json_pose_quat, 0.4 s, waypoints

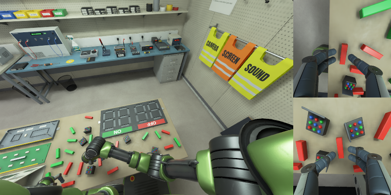R 280 291 841, 0 0 -100, 18 -98 0, 30, tips 0 -25 145, 12 22 147, -12 22 147. L 177 493 837, 0 0 -100, 100 9 0, 29, tips 0 24 146, 12 -23 146, -12 -23 146. Base. Camera 107 -12 1626, 64 -12 -76, -19 -98 0
{"right": {"position": [0.280, 0.291, 0.841], "rotation": [0.000, -0.996, -0.092, 0.001], "gripper": 0.030, "thumb": [0.000, -0.025, 0.145], "index": [0.012, 0.022, 0.147], "middle": [-0.012, 0.022, 0.147]}, "left": {"position": [0.177, 0.493, 0.837], "rotation": [0.000, -0.676, -0.737, 0.001], "gripper": 0.029, "thumb": [0.000, 0.024, 0.146], "index": [0.012, -0.023, 0.146], "middle": [-0.012, -0.023, 0.146]}, "base": [0.000, 0.000, 0.000]}

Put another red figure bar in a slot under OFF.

{"right": {"position": [0.280, 0.296, 0.836], "rotation": [0.001, -0.996, -0.092, 0.000], "thumb": [0.000, -0.025, 0.146], "index": [0.012, 0.023, 0.147], "middle": [-0.012, 0.023, 0.147]}, "left": {"position": [0.179, 0.490, 0.837], "rotation": [0.000, -0.677, -0.736, 0.001], "gripper": 0.030, "index": [0.012, -0.022, 0.146], "middle": [-0.012, -0.022, 0.146]}}
